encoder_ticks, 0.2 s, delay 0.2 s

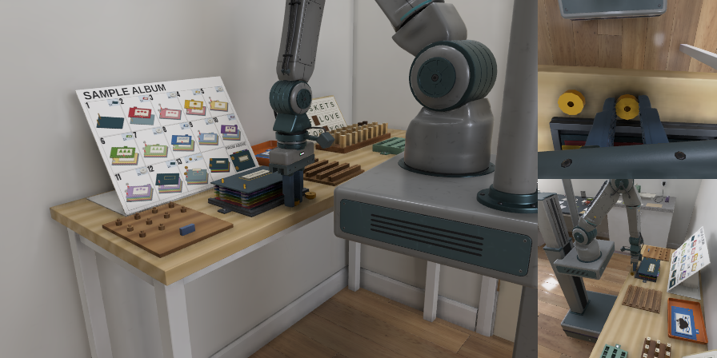R joints 9 34 23 142 -70 14 -103, 361 60 15, 1 -2 -100, -4 100 -2, 23. Torso joints 510. Base. Camera -169 797 338, 60 -74 -29, -78 -62 -4
2150,2438,2308,3669,1250,2213,878,23,510,0,0,2048

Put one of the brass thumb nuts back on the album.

2305,2376,2485,3669,1429,2305,670,0,510,0,0,2048
